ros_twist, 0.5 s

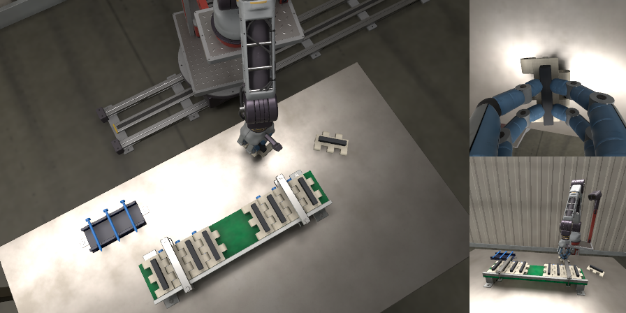R 724 -60 34, 0 1 -100, 46 -89 -1, 8, tips 18 -13 144, 18 10 144, -18 11 144, -18 -12 144. Base. Camera 1058 -213 1091, -28 7 -96, 26 96 0

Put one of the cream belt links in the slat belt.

twist: {linear: {x: 0.020, y: -0.034, z: 0.075}, angular: {x: -0.01, y: 0.00, z: 0.54}}
gripper: {position: 0.000}
thumb: {thumb_x: 0.000, thumb_y: 0.000, thumb_z: 0.000}
index: {index_x: 0.000, index_y: 0.000, index_z: 0.000}
middle: {middle_x: 0.000, middle_y: 0.000, middle_z: 0.000}
ring: {ring_x: 0.000, ring_y: 0.000, ring_z: 0.000}
cmd_vel: {linear: {x: 0.000, y: 0.000}, angular: {z: 0.000}}
